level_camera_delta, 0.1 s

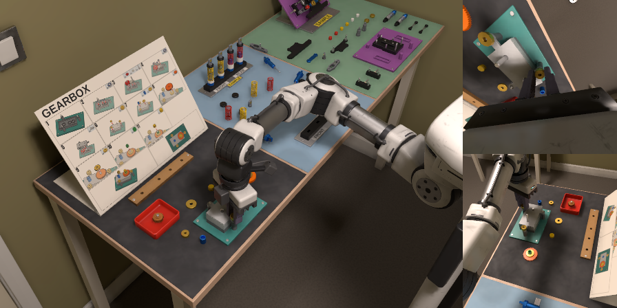R 6 891 696, 0 100 0, 55 0 -84, 19. Camera 952, 0 70 71, 100 0 0

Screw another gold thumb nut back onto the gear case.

R500500500500523500490
